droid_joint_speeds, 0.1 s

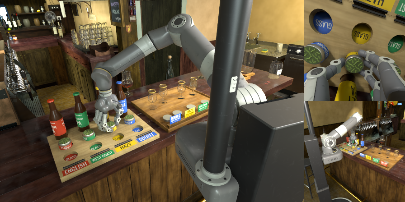R joints -1 59 58 94 -75 70 -62, 512 376 50, -1 1 -100, -49 87 1, 51, tips 0 -38 175, 30 18 178, 0 37 178, -30 22 178. Torso joints 987. Base. Camera -376 403 622, 85 -25 -46, -29 -95 -4

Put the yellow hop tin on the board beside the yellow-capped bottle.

[0.00, 0.00, 0.00, 0.00, 0.00, 0.00, 0.00, 0.76, 0.000, -0.121, 0.045, 0.000, 0.063, 0.018, 0.000, 0.077, 0.019, 0.000, 0.074, 0.028, 0.000, 0.000, 0.000, 0.00]
